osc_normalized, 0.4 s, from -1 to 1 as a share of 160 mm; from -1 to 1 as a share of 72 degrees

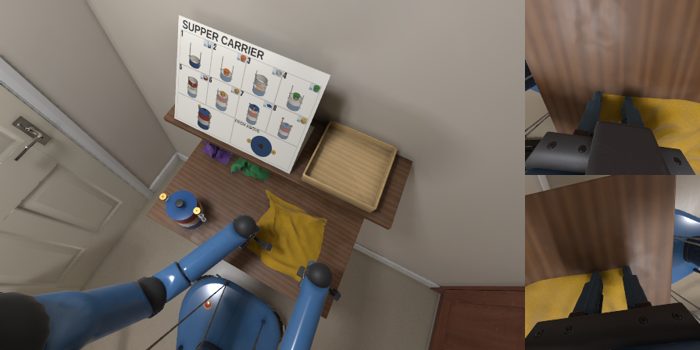R 401 -198 13, 0 0 -100, -100 0 0, 33. L 423 63 13, 0 -1 -100, 97 -26 0, 34. Base. Camera 293 -52 1037, 36 17 -92, 47 -88 2

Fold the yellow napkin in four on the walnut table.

[-0.001, 0.000, -0.007, 0.000, 0.000, 0.000, 0.45, 0.001, 0.000, 0.003, 0.000, -0.003, 0.000, 0.40, 0.000, 0.000, 0.000]
